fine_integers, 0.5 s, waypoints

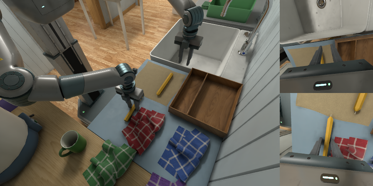R 622 -146 12, 0 0 -100, 100 4 0, 38. L 755 219 88, 0 0 -100, 100 -4 0, 36. Base. Camera 913 -423 669, -38 46 -81, 85 52 -11
62211,-14607,1206,-21740,-22653,18,3795,75535,21873,8809,22595,21760,0,3634,0,0,0

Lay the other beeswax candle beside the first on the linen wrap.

62200,-14657,1198,-21736,-22644,38,2394,75527,21879,8815,22595,21763,2,3634,1,0,2
